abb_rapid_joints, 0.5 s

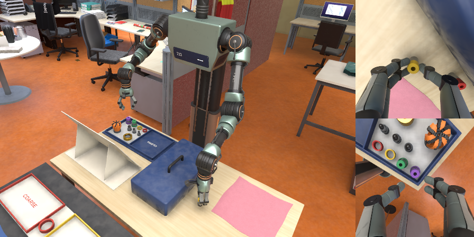R joints -32 47 122 39 -82 75, 274 -366 129, 0 0 -100, 62 -78 0, 40, tips 0 -29 146, 12 28 147, -12 28 147. L joints 21 16 59 15 -80 38, 514 373 39, 0 0 -100, -70 -72 0, 16, tips 0 16 145, 12 -17 147, -12 -16 146. Torso joints 932. Base. Camera 1192 714 966, -68 -49 -55, -61 79 4
T_ROB_R: MoveAbsJ [-31.7,46.7,122.4,38.8,-82.4,74.5], vmax, fine, tool0;
T_ROB_R: g_MoveTo 39.7;
T_ROB_R: Set_thumb [0.0,-29.1,145.5];
T_ROB_R: Set_index [11.5,27.6,146.5];
T_ROB_R: Set_middle [-11.5,27.9,146.7];
T_ROB_L: MoveAbsJ [21.1,15.5,58.5,14.8,-80.4,37.8], vmax, fine, tool0;
T_ROB_L: g_MoveTo 15.6;
T_ROB_L: Set_thumb [0.0,16.0,145.2];
T_ROB_L: Set_index [11.5,-17.4,146.5];
T_ROB_L: Set_middle [-11.5,-16.1,146.3];
Set_torso [931.9];
Set_base [0.0,0.0,0.0];

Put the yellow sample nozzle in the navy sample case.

T_ROB_R: MoveAbsJ [-31.7,46.8,122.4,38.9,-82.3,74.5], vmax, fine, tool0;
T_ROB_R: g_MoveTo 39.9;
T_ROB_R: Set_thumb [0.0,-29.2,145.5];
T_ROB_R: Set_index [11.5,27.6,146.4];
T_ROB_R: Set_middle [-11.5,28.0,146.6];
T_ROB_L: MoveAbsJ [19.5,15.6,71.2,14.8,-91.2,40.5], vmax, fine, tool0;
T_ROB_L: g_MoveTo 0.2;
T_ROB_L: Set_thumb [0.0,6.8,142.1];
T_ROB_L: Set_index [11.5,-9.4,144.6];
T_ROB_L: Set_middle [-11.5,-9.0,144.3];
Set_base [0.1,0.1,0.0];
